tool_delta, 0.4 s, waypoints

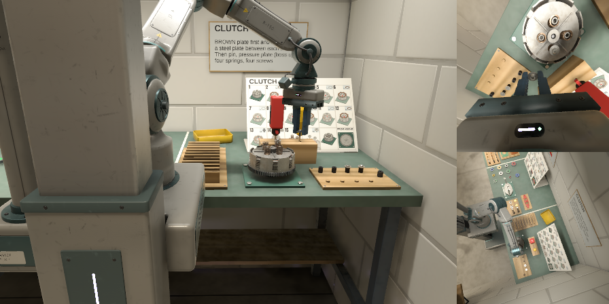R 216 230 928, 1 100 0, -72 0 69, 19. Base. Camera 1155, 0 31 95, 100 -1 0

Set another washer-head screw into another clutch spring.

R558562498500501500481 B500500500
